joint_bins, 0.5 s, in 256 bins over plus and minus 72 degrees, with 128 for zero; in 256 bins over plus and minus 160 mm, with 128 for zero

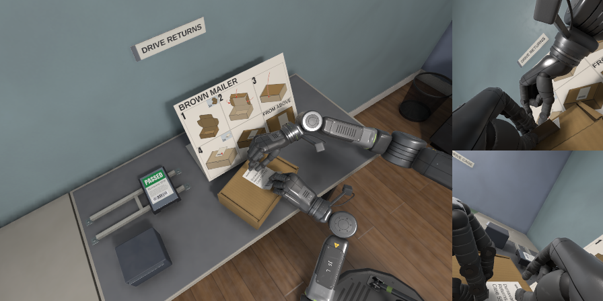R joints 76 23 -50 63 109 -48 -43, 682 -17 920, 16 61 -77, 45 65 61, 5, tips 15 32 125, 15 61 125, 6 43 74, -10 40 66, -22 39 60. L joints 56 11 -62 106 -36 -76 67, 607 -20 914, 82 -1 -57, -57 0 -82, 0, tips 15 -39 124, 24 -50 126, 7 -50 125, -10 -43 56, -22 -42 51. Torso joints 179. Base. Camera 435 330 1644, 41 -39 -82, -77 -64 -8

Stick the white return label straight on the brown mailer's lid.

126 127 129 127 128 128 126 15 128 128 128 128 128 128 128 128 128 128 128 128 128 128 128 128 128 128 128 128 128 128 0 128 130 129 128 126 128 128 127 129 128 128 128 128 128 128 128 128 128 128
